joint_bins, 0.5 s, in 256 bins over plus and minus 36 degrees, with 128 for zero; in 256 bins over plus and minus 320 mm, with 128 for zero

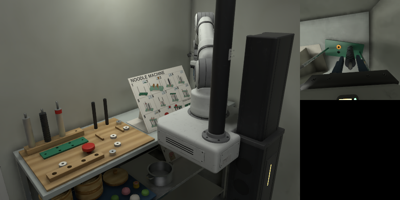R joints 49 60 60 0 60 -47, 522 -533 152, 0 0 -100, -4 -100 0, 38. Torso joints 589. Base. Camera -465 773 594, 70 -62 -35, -67 -74 -3

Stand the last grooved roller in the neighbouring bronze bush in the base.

128 116 127 128 141 128 89 128 128 128 128
